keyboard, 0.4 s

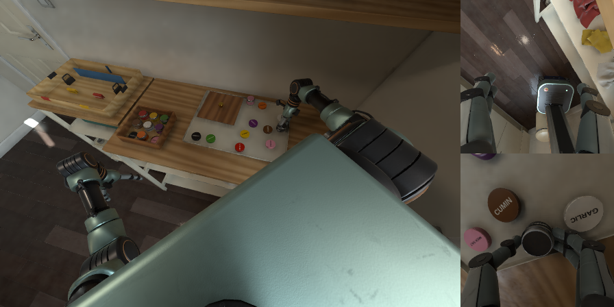R 290 681 547, -7 99 -10, 63 12 77, 48, tips 0 -33 146, 12 32 147, -12 32 147. L -478 678 197, 0 100 0, 82 0 58, 126, tips 0 75 145, 12 -74 147, -12 -74 147. Base. Camera 1574, 0 88 48, 100 0 0

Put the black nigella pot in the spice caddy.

R> r5 x17 thumb 0 8 -2 index 0 -6 -1 middle 0 -7 -1
